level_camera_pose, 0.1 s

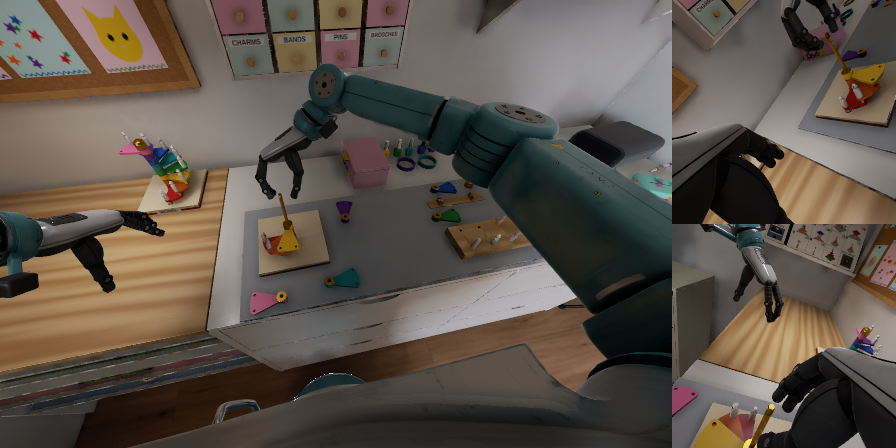R -117 350 363, -3 94 -35, -100 -1 7, 34, tips 15 22 125, 24 71 126, 6 71 125. L -371 366 212, 0 100 0, -22 0 -98, 96, tips 15 12 123, 21 -106 124, 4 -106 125. Base. Head -12 52. Camera 537, 0 79 62, 100 0 0
R471588341497594465400499507034t500500500i500500500m500500500 L407592303500600500478500402096t500500500i500500500m500500500 B500500500 E500500

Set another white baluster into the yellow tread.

R477579341496594466401500511034 L407591303
